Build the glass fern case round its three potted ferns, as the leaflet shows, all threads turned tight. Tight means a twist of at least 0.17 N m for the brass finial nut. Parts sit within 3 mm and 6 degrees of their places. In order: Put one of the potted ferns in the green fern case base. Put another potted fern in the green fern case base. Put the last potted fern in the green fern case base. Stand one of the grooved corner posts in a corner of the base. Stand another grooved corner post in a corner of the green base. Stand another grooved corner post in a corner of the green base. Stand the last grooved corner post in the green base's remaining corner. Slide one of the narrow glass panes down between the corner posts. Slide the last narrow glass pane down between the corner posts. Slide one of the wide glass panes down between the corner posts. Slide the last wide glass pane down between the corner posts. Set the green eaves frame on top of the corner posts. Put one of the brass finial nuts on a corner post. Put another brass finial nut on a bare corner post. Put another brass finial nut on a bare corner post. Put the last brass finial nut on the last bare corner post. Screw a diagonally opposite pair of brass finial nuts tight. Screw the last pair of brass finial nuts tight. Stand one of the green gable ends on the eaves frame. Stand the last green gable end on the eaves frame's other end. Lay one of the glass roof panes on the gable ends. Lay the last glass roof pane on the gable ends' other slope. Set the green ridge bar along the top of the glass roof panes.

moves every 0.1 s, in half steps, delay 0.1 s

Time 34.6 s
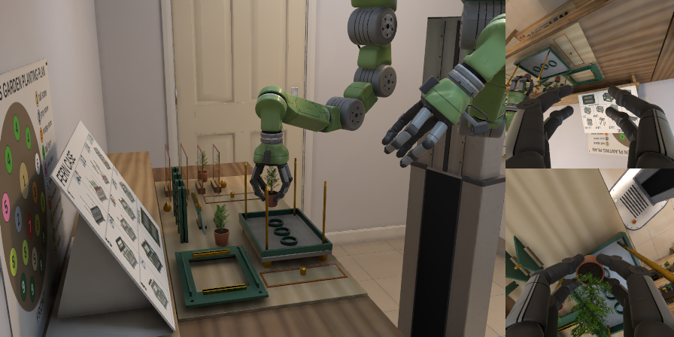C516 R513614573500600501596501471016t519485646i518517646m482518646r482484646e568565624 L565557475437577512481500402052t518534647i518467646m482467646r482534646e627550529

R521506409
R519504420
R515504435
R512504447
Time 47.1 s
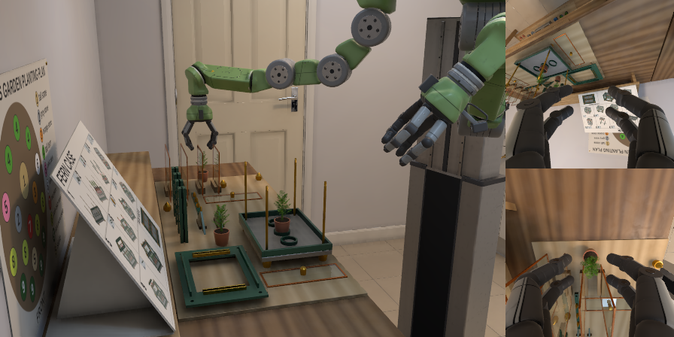C516 R452607694500600500597500523050t519466647i518533646m482534646r482467646e525540669 L565556476437577512481500402052t518534647i518467646m482467646r482534646e627550529

R503550500
R503552500
R504552499
R504548499501500502500
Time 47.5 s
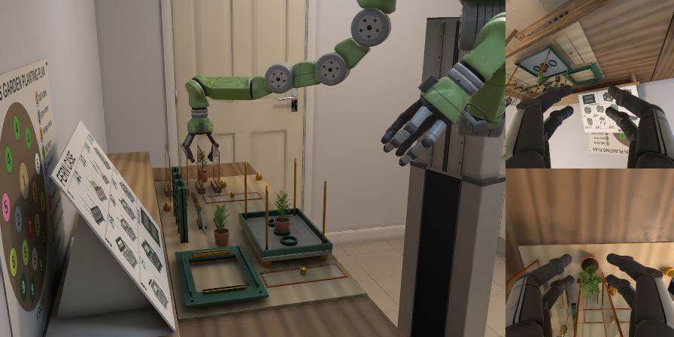C516 R452619694501600500597500523050t519466647i518533646m482534646r482467646e524543669 L565556476437577512481500402052t518534647i518467646m482467646r482534646e627550529

R503544500
R503534500
R502524499
R502510499
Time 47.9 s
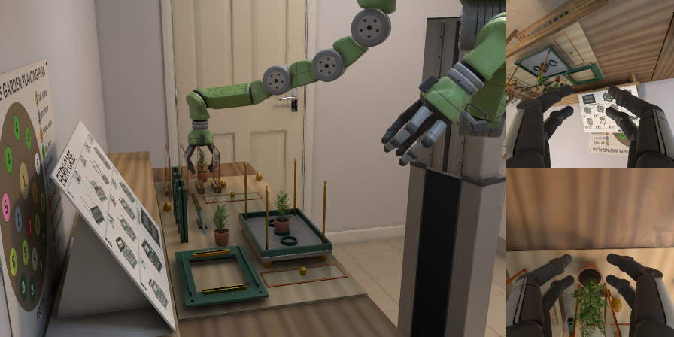C516 R453628694501600500597500523050t519466647i518533646m482534646r482467646e523544670 L565556476437577512481500402052t518534647i518467646m482467646r482534646e627550529

hold
hold
hold
hold
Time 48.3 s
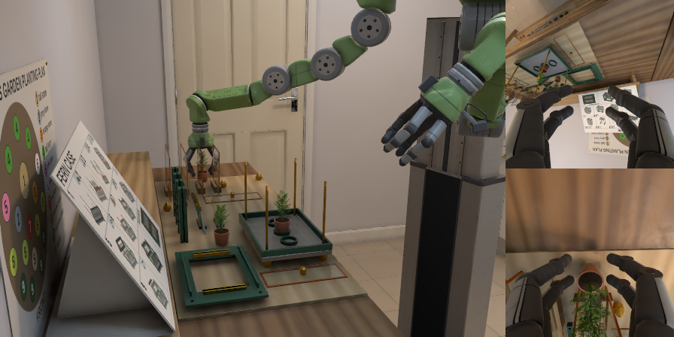C516 R452629694500600500597500523050t519466647i518533646m482534646r482467646e522544670 L565556476437577512481500402052t518534647i518467646m482467646r482534646e627550529

Rt499506500i500495500m500495500r500505500
Rt499511500i500489500m500489500r500511500
Rt500512500i500488500m500489500r500511500
R504498499t500505500i500495500m500495500r500504500
Rm500499500
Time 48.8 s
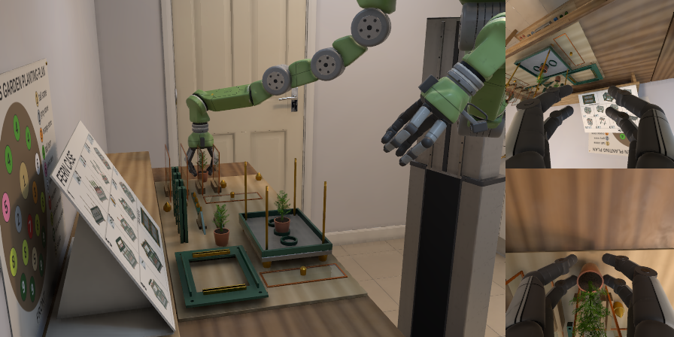C516 R452629694500600500597500523029t518478647i518523646m482527647r482474647e523544670 L565556476437577512481500402052t518534647i518467646m482467646r482534646e627550529

Rt500503499i500496499m500494499r500506499
Rt500507498i500490497m500488497r500513497
Rt500511496i500485495m500482494r500518494
hold
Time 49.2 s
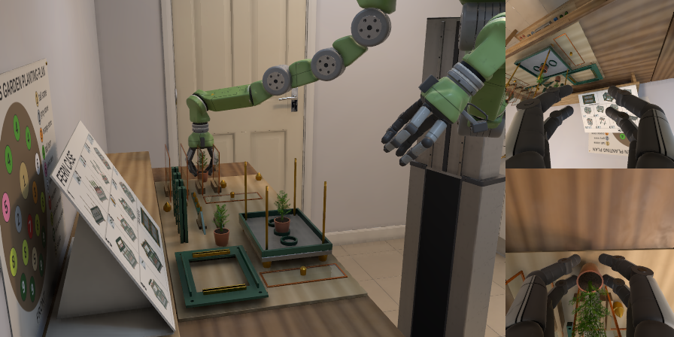C516 R452629694500600500597500523018t518483645i518517645m482526647r482475647e523544670 L565556476437577512481500402052t518534647i518467646m482467646r482534646e627550529

hold
R503484500t500501500i500499500m500484495r500516495
R503460500t500491504i500512505m500494500r500505500
R503432500m500493500r500506500
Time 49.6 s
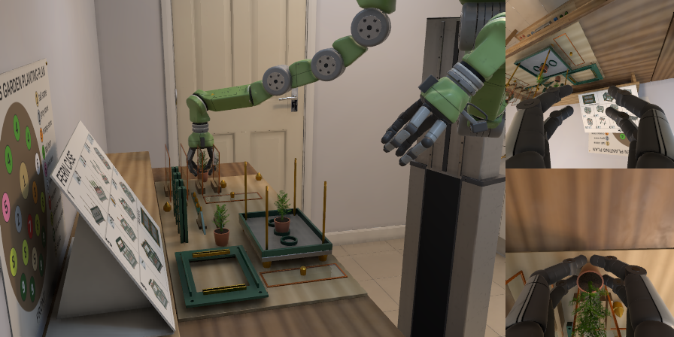C516 R452627694500600500597500523004t518488643i518509642m482525646r482475646e524544670 L565556476437577512481500402052t518534647i518467646m482467646r482534646e627550529

R504408499m500492500r500507500
R503392498m500491499r500509499
R503388498m500490498r500510498
R508392487m500489498r500511498
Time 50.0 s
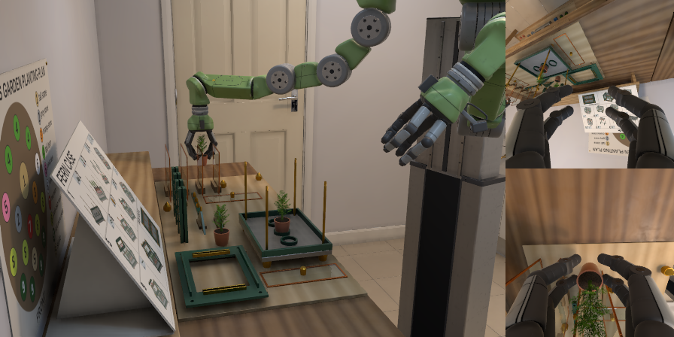C516 R452608694499600500597501523024t518480647i518520646m482526648r482474648e526540669 L565556476437577512481500402052t518534647i518467646m482467646r482534646e627550529

R518404467m500488497r500512497
R532432441m500487497r500513497
R543466416m500486496r500514496
R551490403r500515496
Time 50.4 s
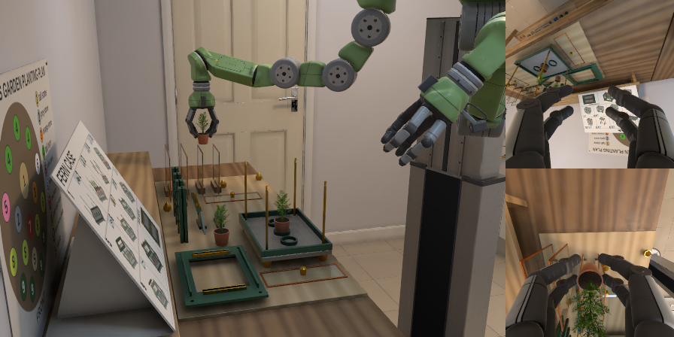C516 R457590685499600500597501523024t518480647i518520647m482525648r482474648e533540662 L565556476437577512481500402052t518534647i518467646m482467646r482534646e627550529

R553496399m500485496r500516496
R553498399m500484495r500516495
R551500400m500483495r500517495
R551502400m500482494r500518494
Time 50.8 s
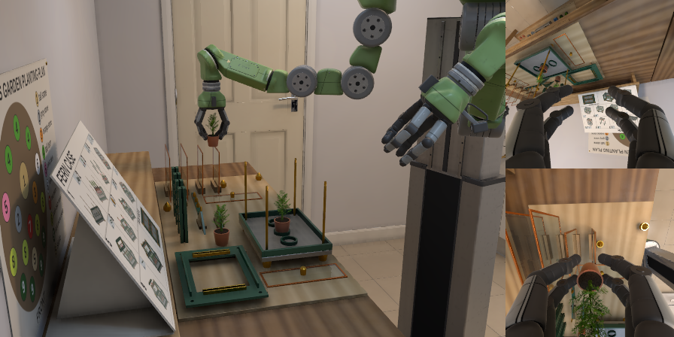C516 R468590663499600501597501523024t518480647i518520647m482525648r482475648e544545652 L565556475437577512481500402052t518534647i518467646m482467646r482534646e627550528

R550502398r500519494
R551500400m500481493
R551500400m500480493r500520493
R551502400m500480493r500521493
